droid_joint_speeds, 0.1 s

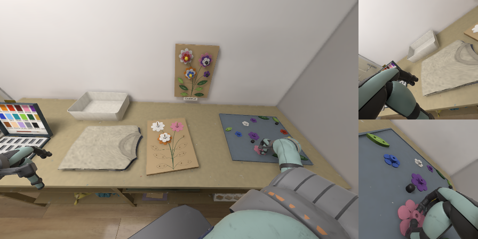R joints -20 25 51 100 52 -77 31, 187 -667 9, 0 0 -100, 60 -80 0, 8, tips 15 22 91, 15 48 92, 5 37 56. L joints 42 47 -16 136 105 -149 115, 419 206 253, 0 0 -100, -100 0 0, 81, tips 13 10 103, 18 -89 104, 3 -90 105. Torso joints 276. Base. Head -30 40. Camera 112 -43 607, 60 -38 -70, -50 -87 5

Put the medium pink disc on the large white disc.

[0.05, -0.02, 0.13, 0.13, 0.09, -0.25, 0.03, 1.00, 0.000, 0.000, 0.000, 0.000, 0.000, 0.000, 0.000, 0.000, 0.000, -0.01, -0.01, 0.01, 0.00, -0.01, 0.00, -0.01, 0.00, 0.000, 0.000, 0.000, 0.000, 0.000, 0.000, 0.000, 0.000, 0.000, 0.002, 0.000, 0.000, 0.00, 0.00, 0.00]
